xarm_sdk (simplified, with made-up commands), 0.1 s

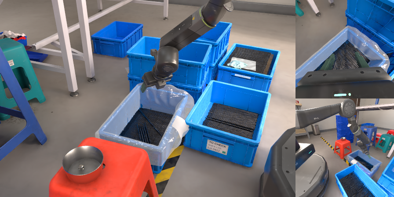R 726 353 227, 59 4 -81, 9 -100 2, 65. Camera -196 745 815, 78 -32 -54, -38 -92 0
arm.set_servo_cartesian([725.5, 353.0, 226.6, 178.7, -36.4, 6.2])
arm.set_gripper_position(504)

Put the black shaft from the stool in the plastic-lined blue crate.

arm.set_servo_cartesian([722.0, 352.2, 242.1, 178.5, -36.1, 6.2])
